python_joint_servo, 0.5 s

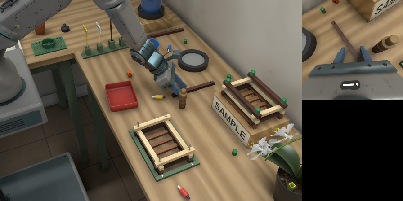R joints 23 50 14 109 -132 28 -37, 655 -182 16, 56 -36 -74, -54 -84 0, 48. Torso joints 539. Base. Camera 129 -933 828, 34 64 -69, 89 -46 1
arm.servo_j([0.410, 0.872, 0.251, 1.894, -2.310, 0.496, -0.652])
arm.gripper.move(0.048)
torso.move(0.539)
base.move(0.000, 0.000, 0.000)

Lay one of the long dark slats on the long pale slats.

arm.servo_j([0.412, 0.875, 0.252, 1.893, -2.313, 0.499, -0.649])
arm.gripper.move(0.001)
